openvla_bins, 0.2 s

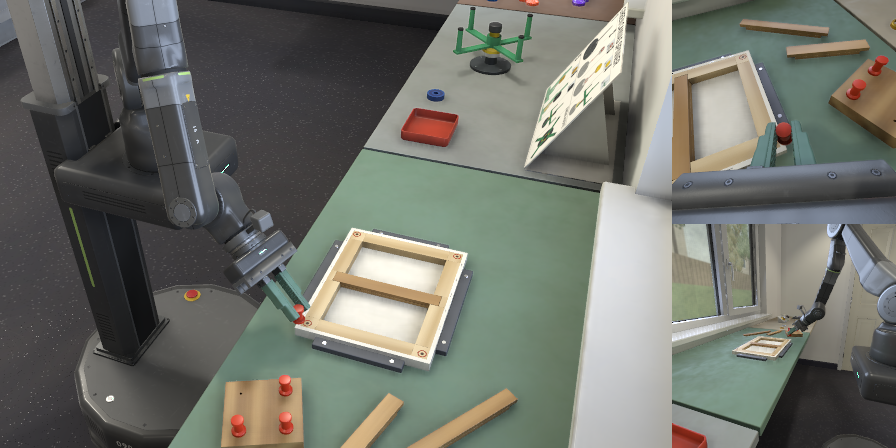R -64 137 1122, 61 80 2, -61 48 -63, 16. Base. Camera 856, -1 -79 -61

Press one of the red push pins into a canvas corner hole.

135 127 138 128 128 128 0 128 128 128
